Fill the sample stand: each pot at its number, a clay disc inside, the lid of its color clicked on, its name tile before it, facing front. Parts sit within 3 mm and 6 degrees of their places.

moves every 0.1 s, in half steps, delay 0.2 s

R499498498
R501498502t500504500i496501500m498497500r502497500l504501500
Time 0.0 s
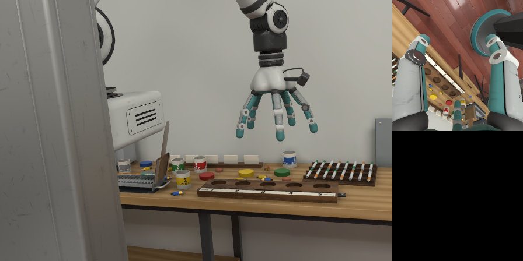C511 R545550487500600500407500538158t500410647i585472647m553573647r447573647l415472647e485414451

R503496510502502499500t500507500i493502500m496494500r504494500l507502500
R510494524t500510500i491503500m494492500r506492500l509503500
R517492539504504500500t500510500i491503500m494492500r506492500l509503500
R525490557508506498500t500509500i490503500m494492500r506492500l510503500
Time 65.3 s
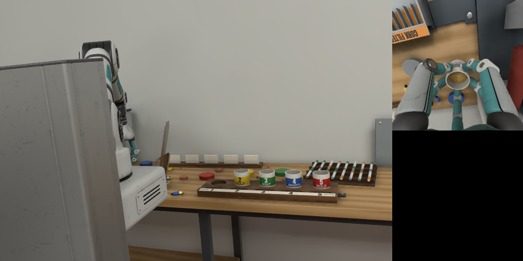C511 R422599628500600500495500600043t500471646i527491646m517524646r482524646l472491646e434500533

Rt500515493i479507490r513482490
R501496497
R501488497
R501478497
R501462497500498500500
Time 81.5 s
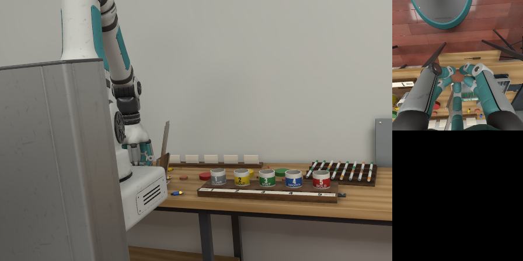C511 R451585542499600503481496598024t500481646i518494647m512516647r488516647l482494647e445449470

R607498514
R607496529
R606498539499502498500
R606498543
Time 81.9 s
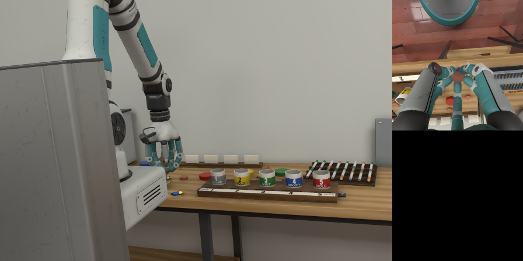C511 R473585543499600503482497598024t500481646i518493647m512516647r488516647l482494646e450450472

R603500543502504499500
R597504539
R589508535
R573512528
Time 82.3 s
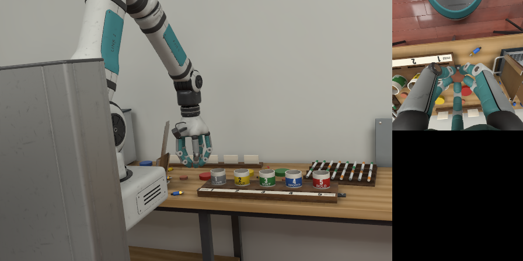C511 R495585552499600503485497599024t500481646i518493647m512516647r488516647l482494646e459454482

R555516521499502498500
R531518512
R513516506
R503510501
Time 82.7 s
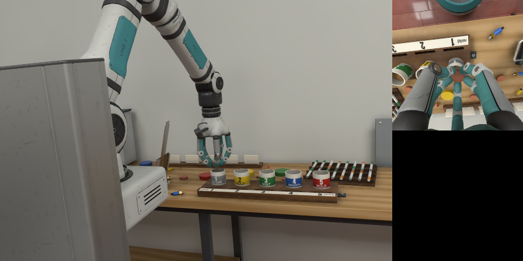C511 R510588558499600502485497599024t500481646i518493647m512516647r488516647l482494646e468459490

R501504497
hold
Ri487505493l513503493
hold
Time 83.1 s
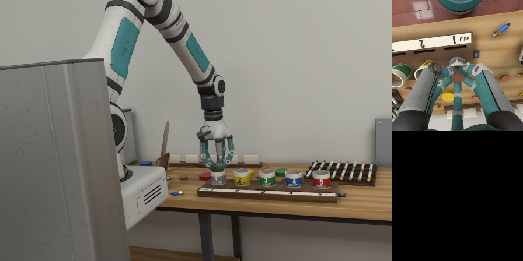C511 R511590559500600503485497599024t500481646i518493647m512516647r488516647l482494646e469461492

hold
R500502500
R500506500
R500506500502498499500
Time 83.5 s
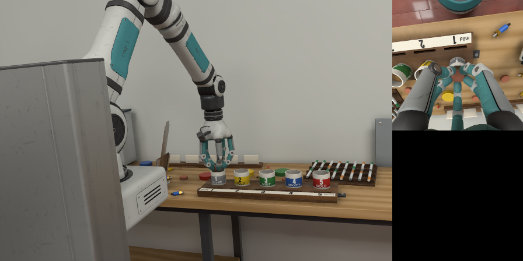C511 R511591559500600503485497599024t500481646i518494647m512516647r488516646l482494646e469461492

R499504498
R499502498500500500500
Rt500506497i490504495m494492495r507493496l509503495
Rt500502499i496501498m498497498r502497498l503501498
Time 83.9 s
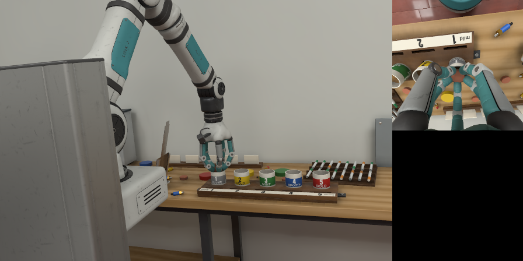C511 R510592559500600503485497599024t500481646i518494647m512516647r488516646l482494646e470461493

R501498497t500499500i501500500m500501500r500501500l499500500
hold
Rt500499500i501500500m501500500r500501500
Rt500499500m501501500r500501500l499500500
Rt500496500i503499500m502502500r498502500l497499500
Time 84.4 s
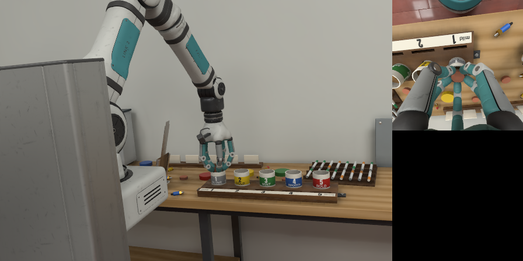C511 R511592559500600503485497599026t500480646i520493647m513518647r487517647l480493647e470462493

Rt500492500i507498499m504505499r496505499l493498499
Rt500491501i507498500m504506500r496506500l495498500
Rt500492501i507498500m503504500l496499500
Rt500494501i506498501l497499501
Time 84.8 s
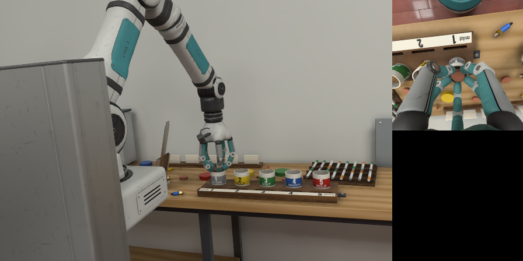C511 R511592559500600503485497599031t500478645i522493646m514519646r486519646l478493646e470462493

R501492497t500496500i505499500m502503500r498503500l493498501
R501486497t500498500i503499500l492497501
R501486497l495498500
R499490498l499500500
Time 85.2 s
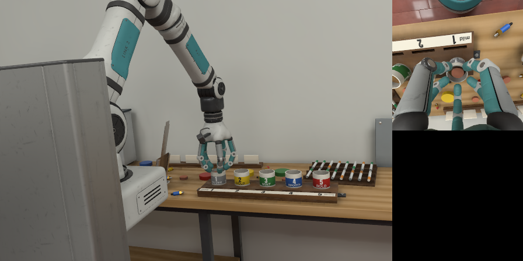C511 R511592559500600503485497599044t500469647i529490647m517523646r483524647l474491646e469461493

hold
hold
R502498499
hold
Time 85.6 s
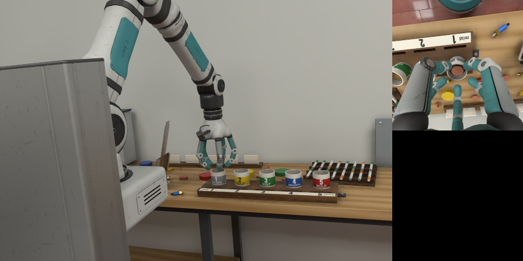C511 R510590559500600503485497599048t500468647i531490646m519526646r482525647l469490647e469461492

R501498497500498500500t500498500i501500500m501502500r499502500l498499500
R492498495499490503500t500496500i503499500m502504500r497504500l496499500
R485498495500482507500m502503500
R481498495499478510500
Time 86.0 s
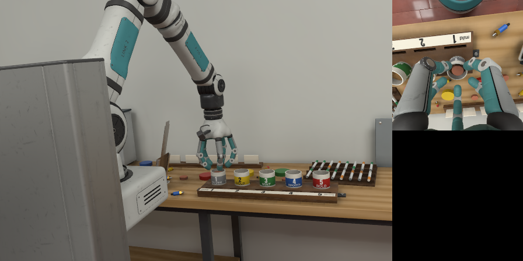C511 R510590559500600503483497599050t500467647i531490646m519526646r481526647l469490647e469461492

R481498495498476508500
R482500497498476508500
R482500497499476510500
R481502495497478511500
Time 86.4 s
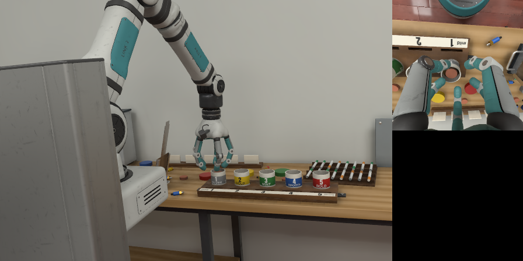C511 R506590558493600501467497594056t500464647i534489646m521529646r479529647l466489647e469461492

R482504494498478508500
R491506496499486505500
R498508497
R501508497
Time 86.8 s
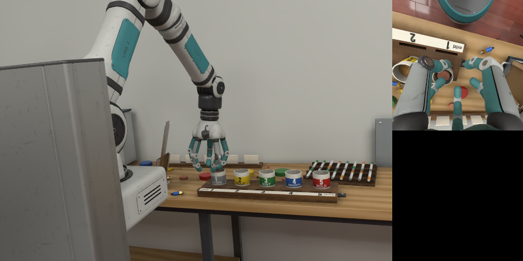C511 R502591558487599498452496588056t500464647i534489646m521529646r479529647l466489647e469462493

R501508497
R499506498
R501504497
hold
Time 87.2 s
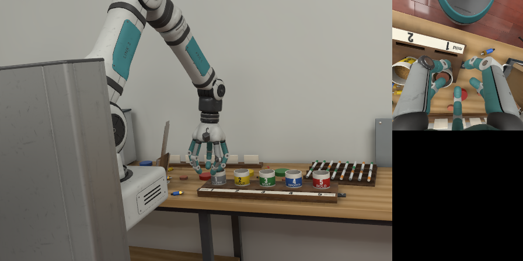C511 R502592558486599498452496588056t500464647i534489646m521529646r479529647l466489646e470463495

R499502494
R500502493l498499501
R500502493
R500500493
R499496494
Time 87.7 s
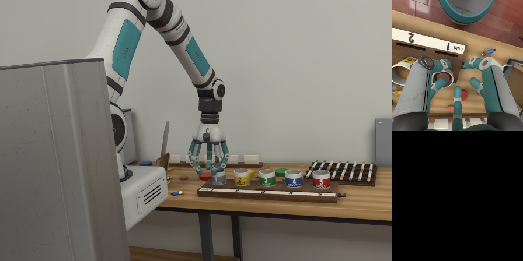C511 R502593557487599498452496588056t500464647i534489646m521529646r479529647l467490646e470463494

R500490496l497498502
R502484499500500500500l498498501
R515482502502500492500l500499500
R526488505503500486500l501501499
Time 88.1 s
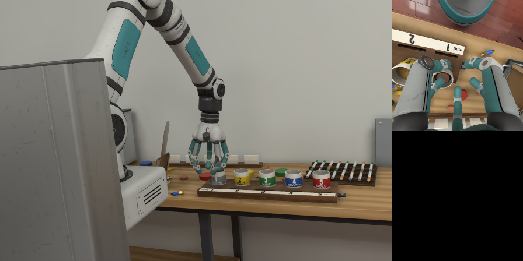C511 R502591557486599497452496588056t500464647i534489646m521529646r479529647l465488647e470462494

R531496505503500486500
R529500506503500486500
R522502505503500489500
R513500502500500493500
